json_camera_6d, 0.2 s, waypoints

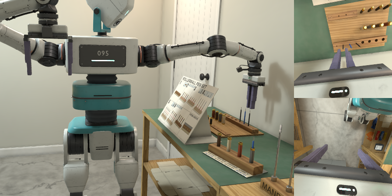R -351 -95 1042, -3 98 21, 98 -1 20, 128. L 552 43 1535, -3 98 21, -27 -21 94, 18. Base. Camera 486, 3 -98 -21
{"right": {"position": [-0.351, -0.095, 1.042], "rotation": [-0.197, -0.210, 0.957, 0.980, -0.011, 0.200], "gripper": 0.128}, "left": {"position": [0.552, 0.043, 1.535], "rotation": [-0.963, 0.026, -0.268, -0.267, -0.207, 0.941], "gripper": 0.018}, "base": [0.000, 0.000, 0.000]}

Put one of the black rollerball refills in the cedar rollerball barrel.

{"right": {"position": [-0.351, -0.095, 1.042], "rotation": [-0.197, -0.210, 0.957, 0.980, -0.011, 0.200], "gripper": 0.128}, "left": {"position": [0.552, 0.047, 1.535], "rotation": [-0.963, 0.029, -0.269, -0.269, -0.208, 0.941], "gripper": 0.018}, "base": [0.000, 0.000, 0.000]}
